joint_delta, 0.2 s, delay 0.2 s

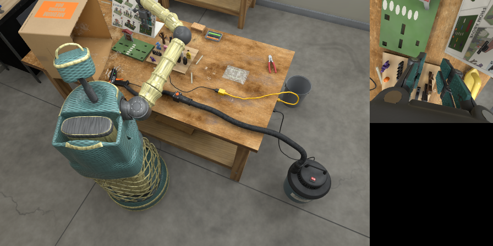R joints 112 33 72 78 -71 -88 -23, 882 -187 1060, 1 0 -100, 90 -43 0, 33. Torso joints 588. Base. Camera -814 -590 2486, 50 6 -86, 2 -100 -6

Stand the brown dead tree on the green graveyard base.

R511569487526489493448497 B500500500
